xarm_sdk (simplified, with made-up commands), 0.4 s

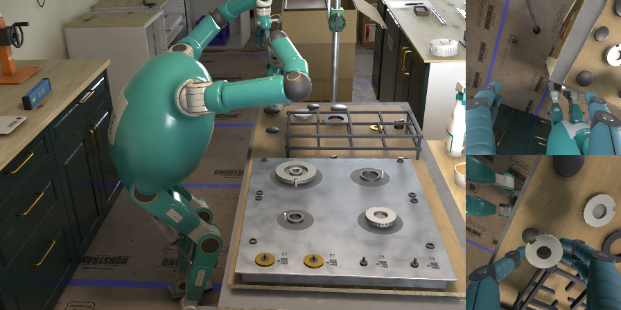R 391 -111 125, 1 1 -100, 98 21 1, 49, tips 0 -33 145, 12 32 146, -12 33 146. L 446 242 231, 0 0 -100, 0 -100 0, 126, tips 0 75 145, 12 -74 147, -12 -74 147. Base. Camera -194 -1904 868, 19 87 -45, 97 -24 -5
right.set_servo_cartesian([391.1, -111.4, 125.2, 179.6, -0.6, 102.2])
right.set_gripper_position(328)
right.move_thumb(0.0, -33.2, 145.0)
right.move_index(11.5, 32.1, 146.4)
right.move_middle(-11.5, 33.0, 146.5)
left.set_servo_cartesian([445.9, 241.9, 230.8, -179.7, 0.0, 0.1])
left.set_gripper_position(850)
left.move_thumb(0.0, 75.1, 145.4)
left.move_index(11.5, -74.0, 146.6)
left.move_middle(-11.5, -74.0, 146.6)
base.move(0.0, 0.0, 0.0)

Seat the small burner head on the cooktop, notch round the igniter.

right.set_servo_cartesian([386.0, -213.0, 137.8, 180.0, -0.4, 104.6])
right.set_gripper_position(228)
right.move_thumb(0.0, -11.5, 138.7)
right.move_index(11.5, 14.1, 142.4)
right.move_middle(-11.5, 15.0, 142.5)
left.set_servo_cartesian([446.1, 241.8, 230.8, -179.7, 0.0, 0.1])
base.move(0.1, 0.0, 0.0)
